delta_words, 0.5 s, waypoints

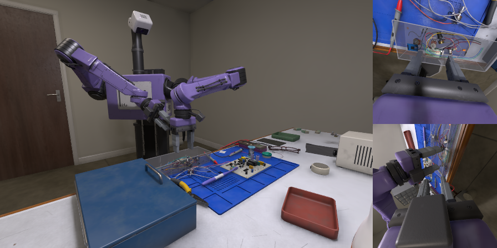R -82 142 734, 69 57 -44, -49 82 31, 30. L -14 223 659, 0 100 0, -81 0 -59, 59. Camera 294, 0 19 98, 100 1 0

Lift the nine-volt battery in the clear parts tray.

R right 0 L down 3 tipaway 0
